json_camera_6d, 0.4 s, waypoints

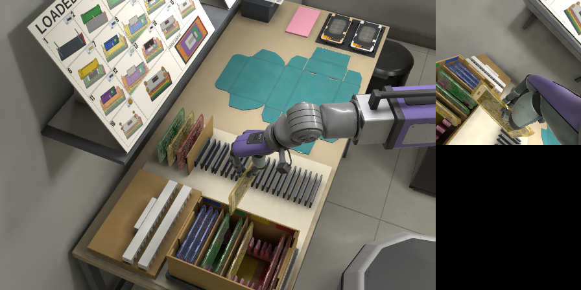R 65 64 1216, 0 63 78, -94 -26 21, 4, tips 16 39 121, 23 59 122, 7 56 123, -8 28 64, -17 31 56. Base. Camera 1205, 0 -63 -77
{"arm": {"position": [0.065, 0.064, 1.216], "rotation": [-0.334, 0.731, -0.595, -0.942, -0.258, 0.213], "gripper": 0.004, "thumb": [0.016, 0.039, 0.121], "index": [0.023, 0.059, 0.122], "middle": [0.007, 0.056, 0.123], "ring": [-0.008, 0.028, 0.064], "little": [-0.017, 0.031, 0.056]}, "base": [0.000, 0.000, 0.000]}

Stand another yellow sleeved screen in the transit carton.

{"arm": {"position": [0.084, 0.185, 1.123], "rotation": [-0.306, 0.738, -0.602, -0.952, -0.231, 0.202], "gripper": 0.000, "thumb": [0.015, 0.048, 0.117], "index": [0.023, 0.057, 0.122], "middle": [0.006, 0.048, 0.119], "ring": [-0.008, 0.028, 0.063], "little": [-0.017, 0.031, 0.058]}, "base": [0.000, 0.000, 0.000]}
